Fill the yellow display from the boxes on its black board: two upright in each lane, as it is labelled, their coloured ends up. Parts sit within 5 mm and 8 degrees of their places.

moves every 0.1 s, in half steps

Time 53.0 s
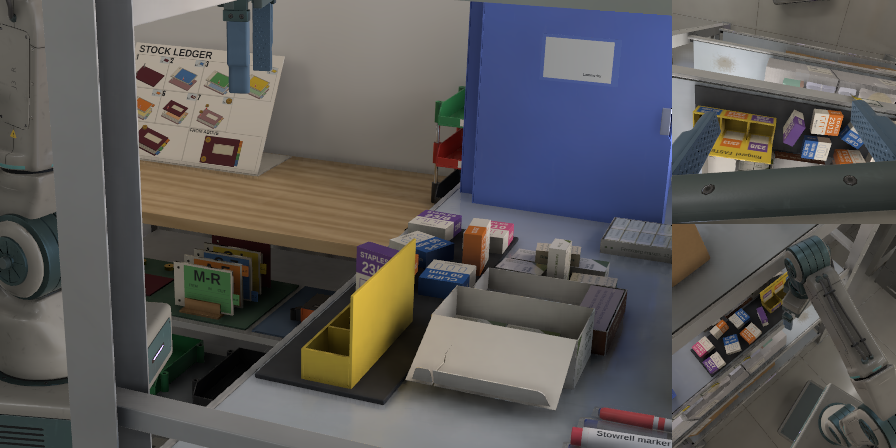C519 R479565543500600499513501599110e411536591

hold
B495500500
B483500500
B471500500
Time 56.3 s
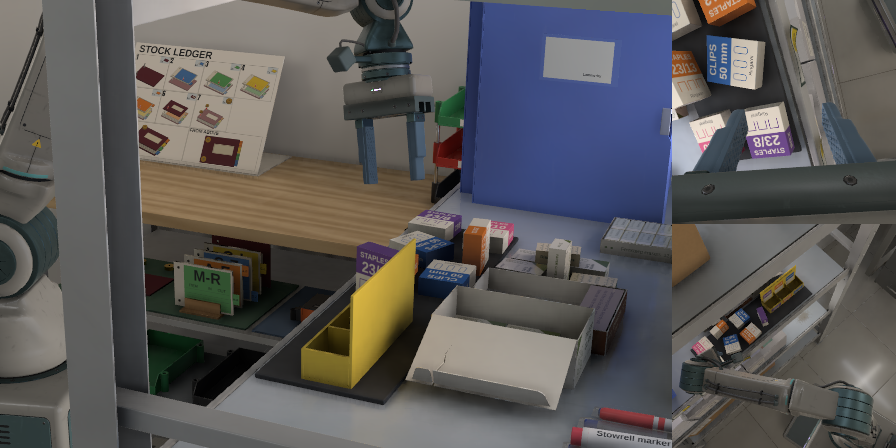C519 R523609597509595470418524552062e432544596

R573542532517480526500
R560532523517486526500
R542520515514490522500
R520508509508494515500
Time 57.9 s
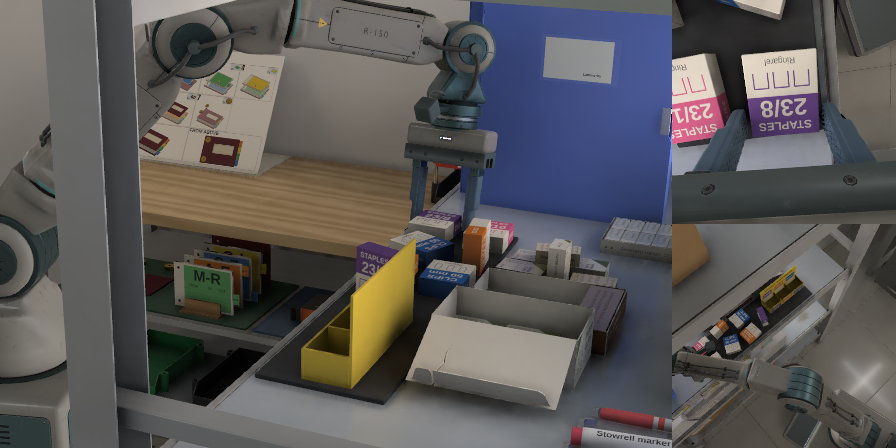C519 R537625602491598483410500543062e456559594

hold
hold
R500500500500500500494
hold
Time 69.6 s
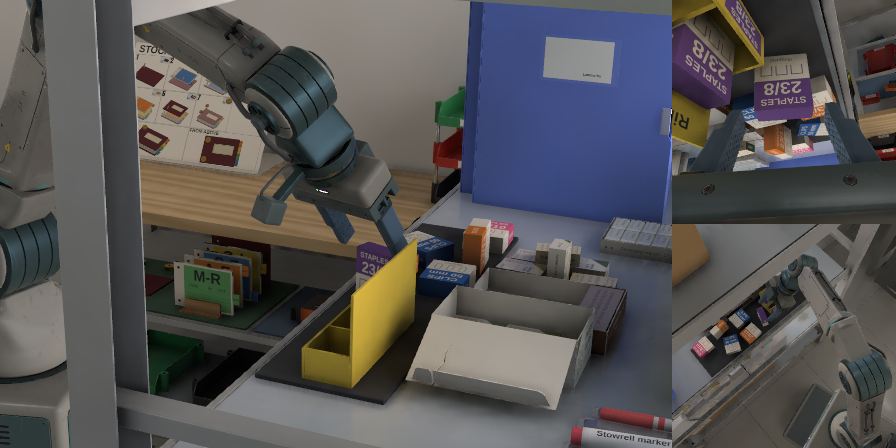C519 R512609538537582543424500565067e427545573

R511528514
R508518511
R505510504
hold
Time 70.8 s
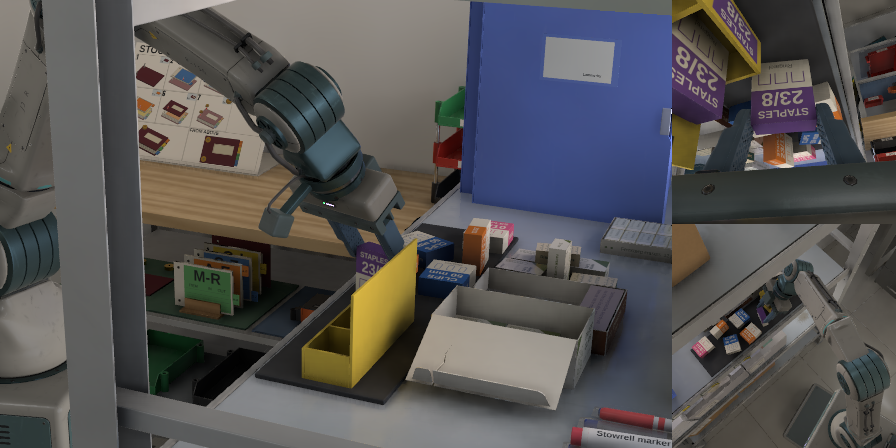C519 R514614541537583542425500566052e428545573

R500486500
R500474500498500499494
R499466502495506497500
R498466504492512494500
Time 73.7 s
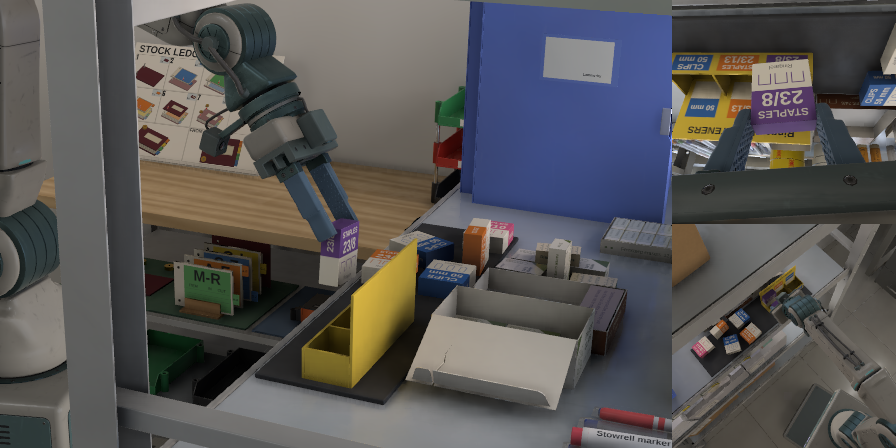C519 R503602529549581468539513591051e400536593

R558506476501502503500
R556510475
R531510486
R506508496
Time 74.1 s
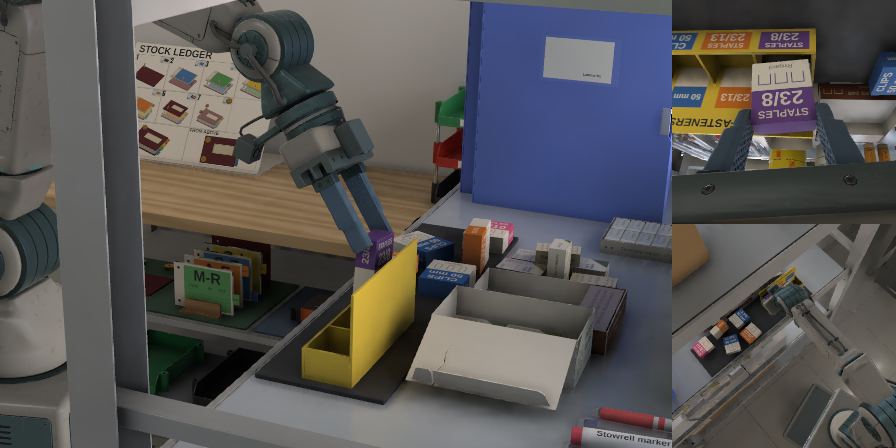C519 R512603525547582468539513591051e410538589

R503512499
R504510506
R504506511
R500506509
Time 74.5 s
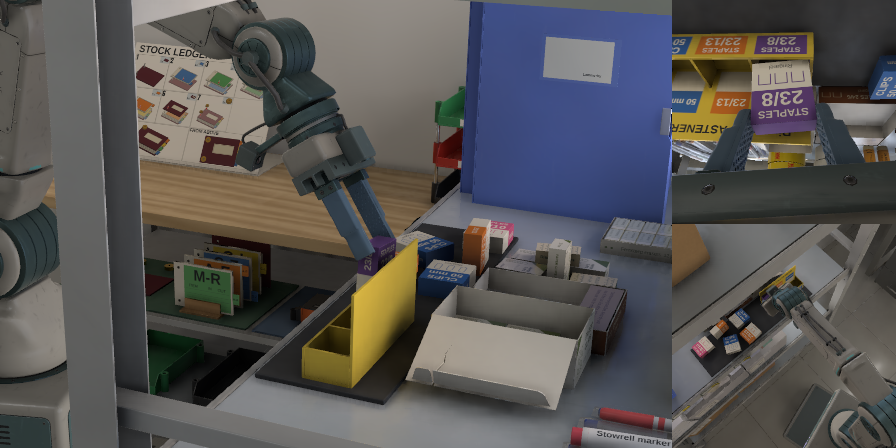C519 R513605525548582468539513591052e411538589

R501510503501500498500
R498516495511500496500
R495522491517500492500
R494522489517500492500
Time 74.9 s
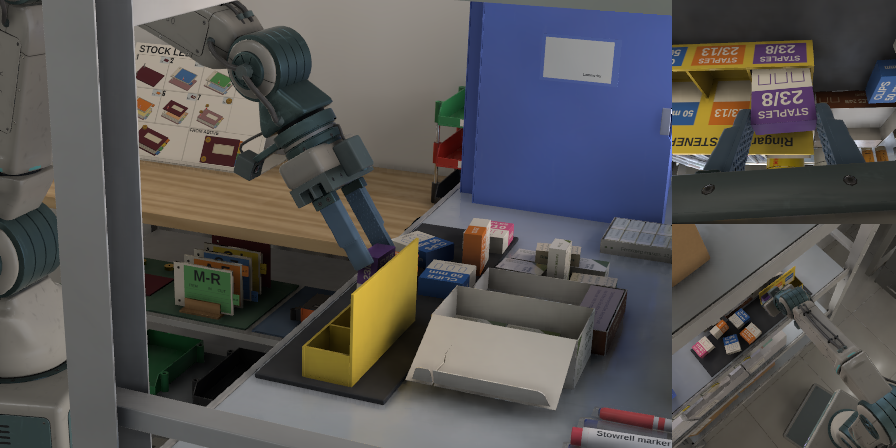C519 R512609525550582472540507592052e411538588

R497520492511500494500
R499516497
R498512499
hold
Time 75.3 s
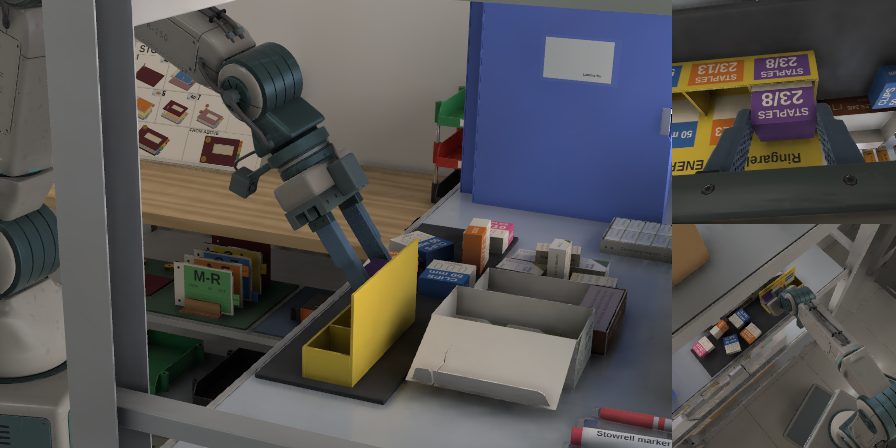C519 R512612524552582477540501592052e412538587

R500500500
R500500500
hold
R500500500502500501510
R500500500502500501508
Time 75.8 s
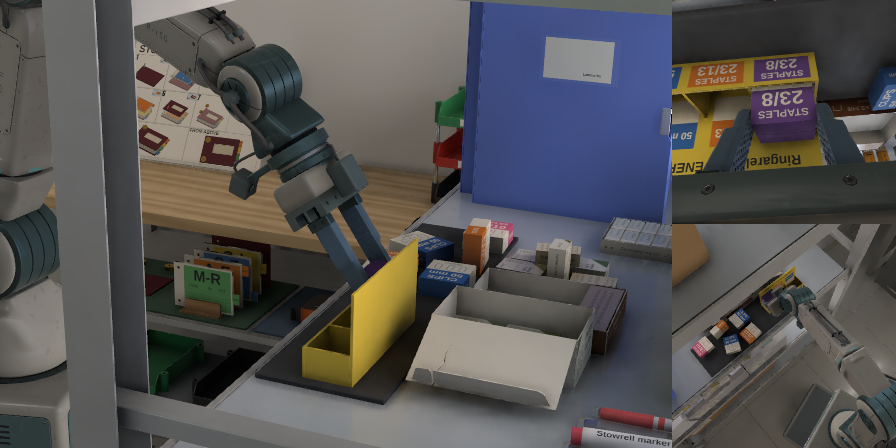C519 R512612524552582477540501592052e412538587

hold
hold
R497496501
R489486504
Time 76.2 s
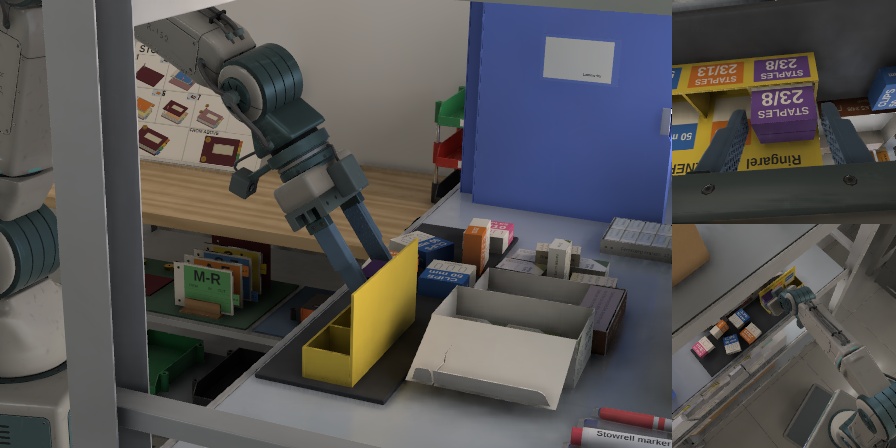C519 R512612524552583477540501592060e412538587

R482474509
R483472523505502504500
R489478537511506510500
R498490552517510515500
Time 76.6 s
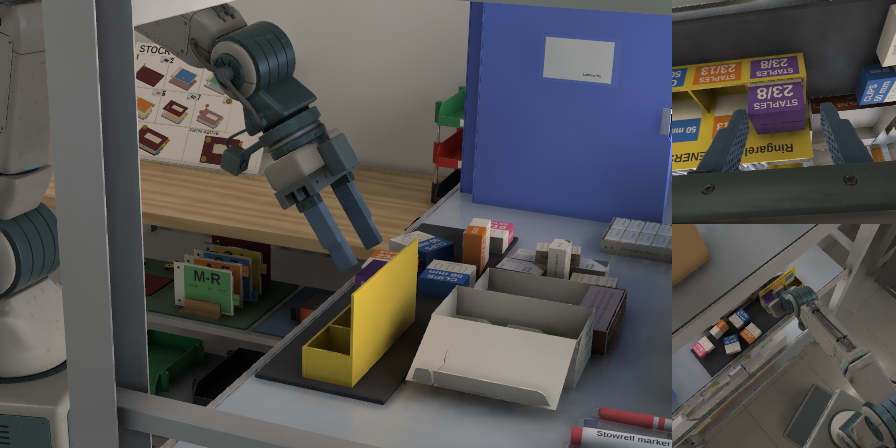C519 R509608527550584478541499591060e409537589

R503500563523512517500
R509510570526514521500
R515518576526514521461
R520524580525514523500
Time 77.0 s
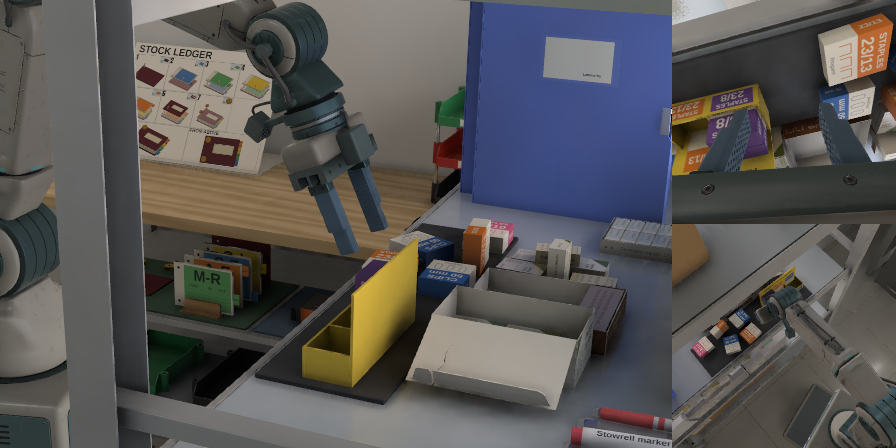C519 R510608540537592488550491586057e413538589

R523528584525514523500
R525528583526516525500
R528526582524514529500
R532522579522512533500
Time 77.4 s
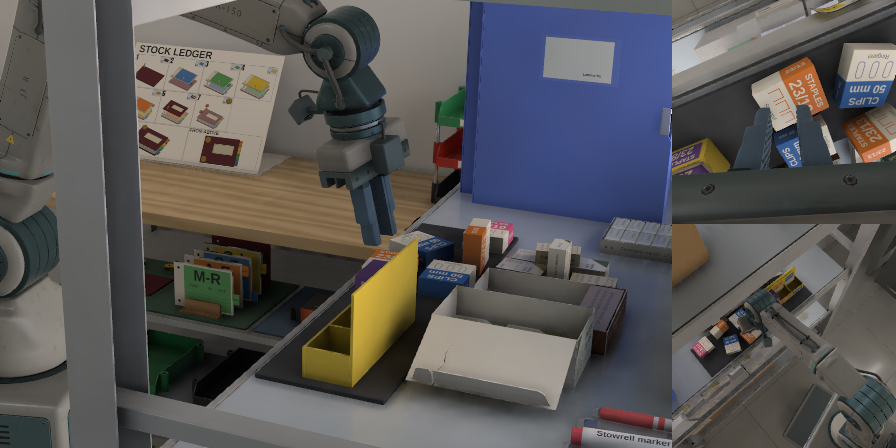C519 R515614557521598502561485578021e424541588

R532516573520510533500
R533512566517508534500
R530506558516506536500
R526502548514506537500
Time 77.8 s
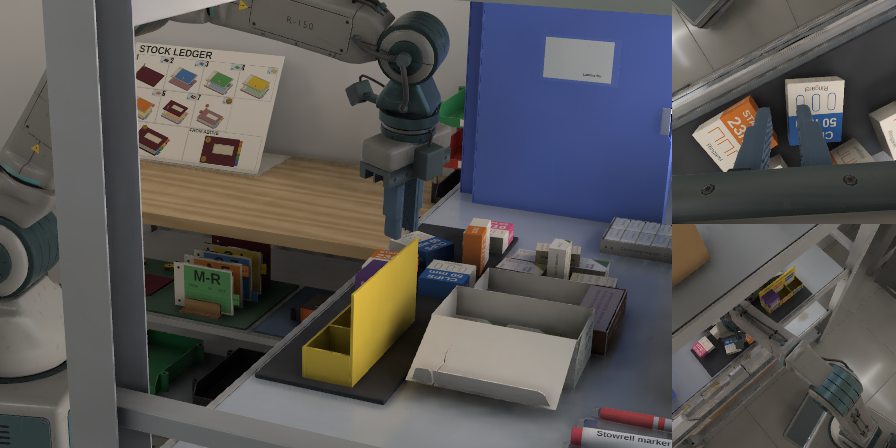C519 R523617573495599516570492571021e441549587

R521496534511504534500
R514496522508502521500
R507498510504502511500
hold
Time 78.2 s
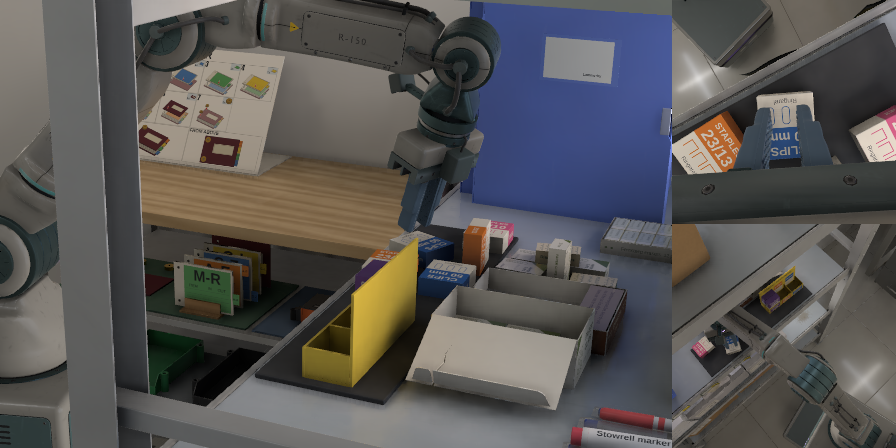C519 R526617578479595521572500569021e452557586

hold
R500500500
hold
R500500500
R499510502
R501518503
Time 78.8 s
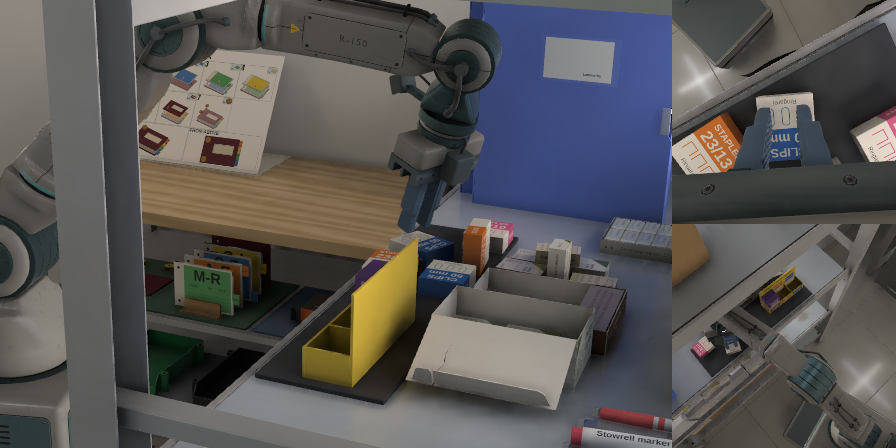C519 R526618578479595522572500569021e452557586

R501522503
R501518503
R497510507
R494504513
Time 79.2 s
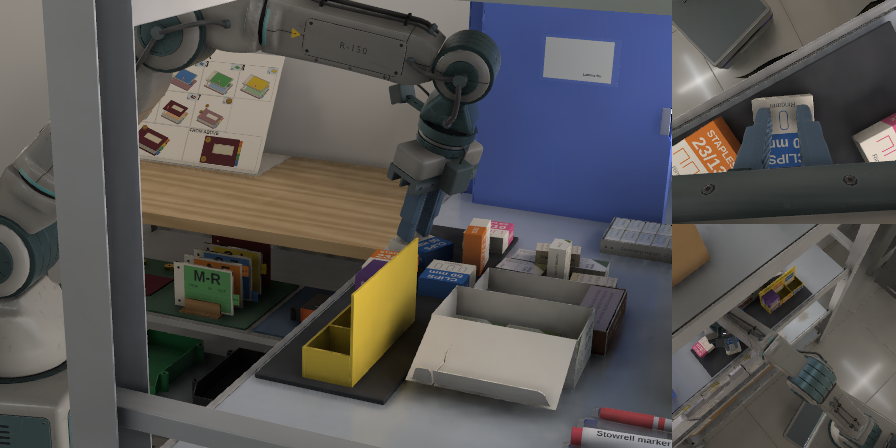C519 R526620579479595522572500569021e453557586

R493502519
R494502522
R494502522
R495502520
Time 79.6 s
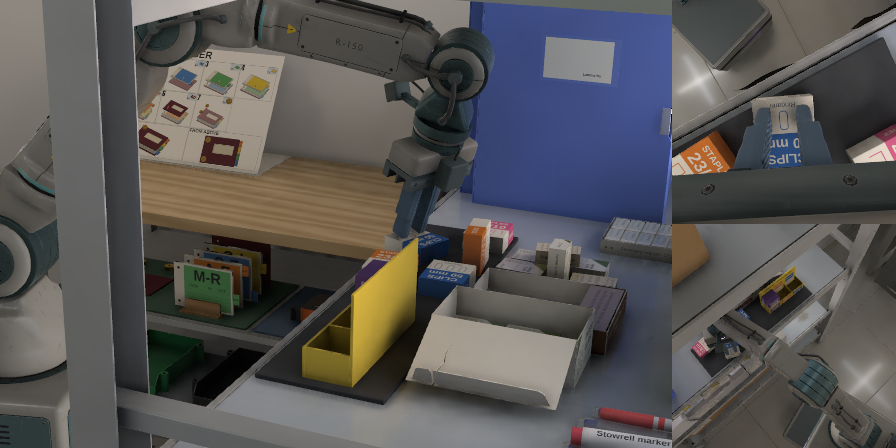C519 R525620583479595521572500569021e451555588

R496494514
R500488504502498501540
R514484484500498500540
R530486468500500500540
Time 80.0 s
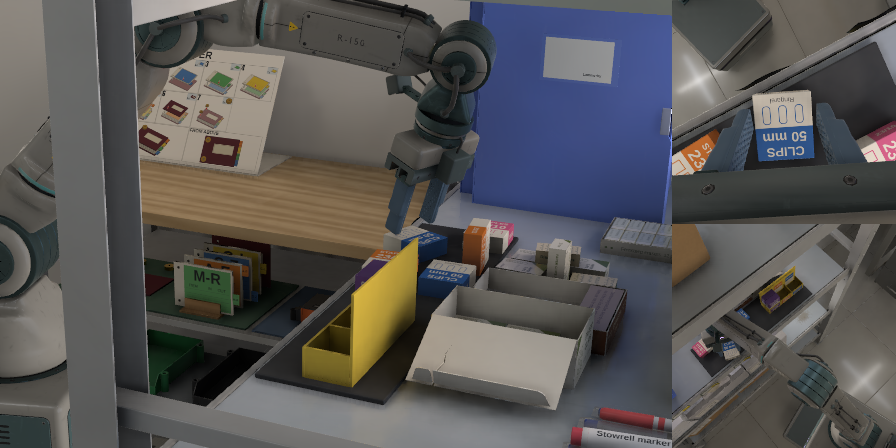C519 R526618582479595521572500570060e451556588

R538490461500502500513
R535494463
R523496475
R510498487
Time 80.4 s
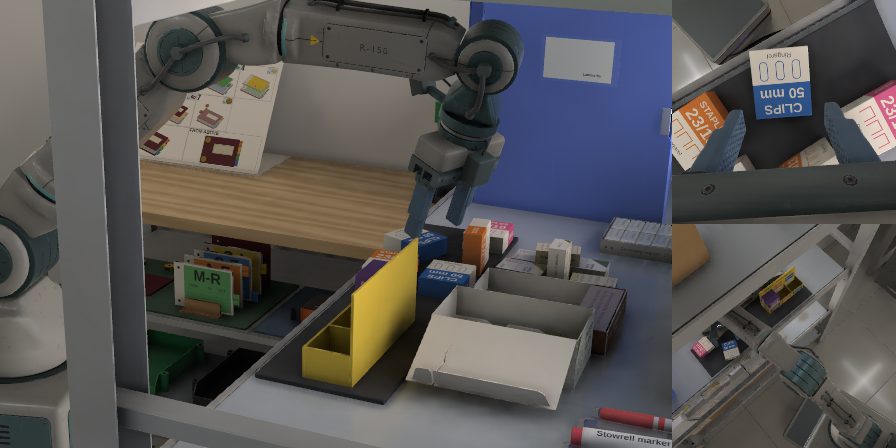C519 R532617576479595522572500569066e458562584

hold
R500500500
hold
hold
R496518503
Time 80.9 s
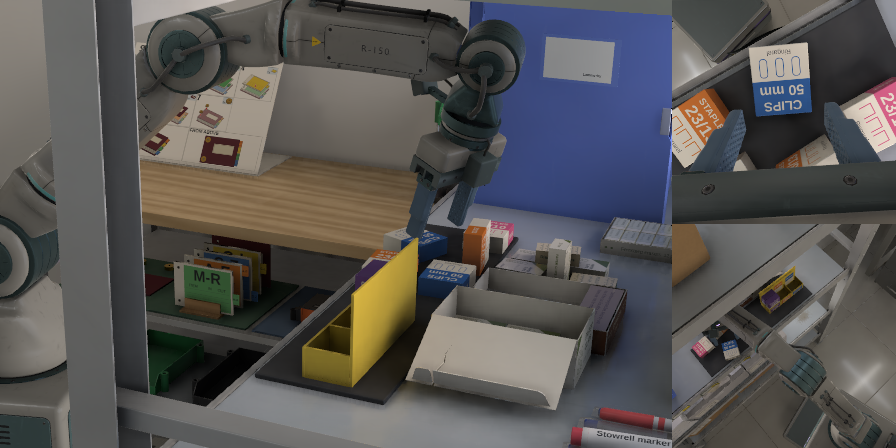C519 R533617575479595522572500569066e459563584

R493534506
R492538507
R494530508
R496520505
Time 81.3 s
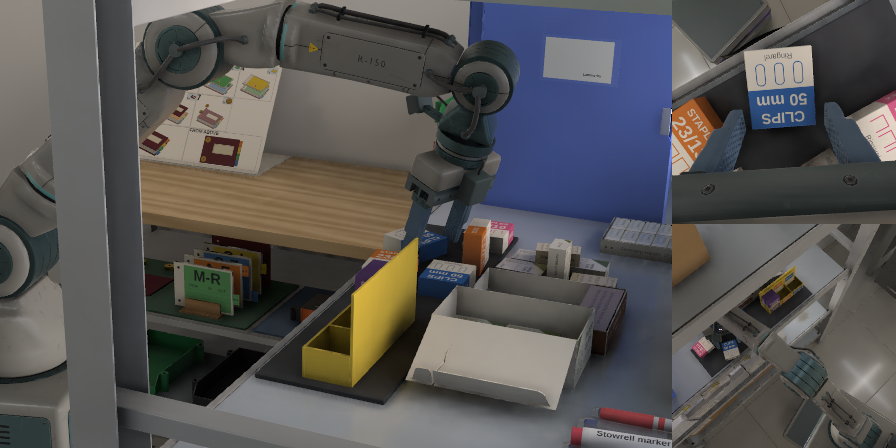C519 R531624577479595522572500569066e458561584

R497512501
hold
R500502500
hold
